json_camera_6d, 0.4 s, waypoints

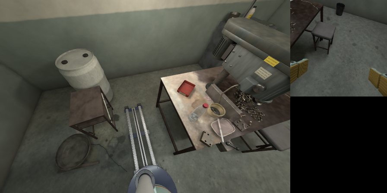R 800 454 321, 61 30 73, 36 71 -60, 163. Base. Camera 840, 0 -56 -83
{"arm": {"position": [0.800, 0.454, 0.321], "rotation": [0.703, -0.631, -0.328, 0.362, 0.714, -0.599], "gripper": 0.163}, "base": [0.000, 0.000, 0.000]}

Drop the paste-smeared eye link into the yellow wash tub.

{"arm": {"position": [0.806, 0.407, 0.408], "rotation": [0.679, -0.695, -0.236, 0.533, 0.688, -0.493], "gripper": 0.095}, "base": [0.000, 0.000, 0.000]}
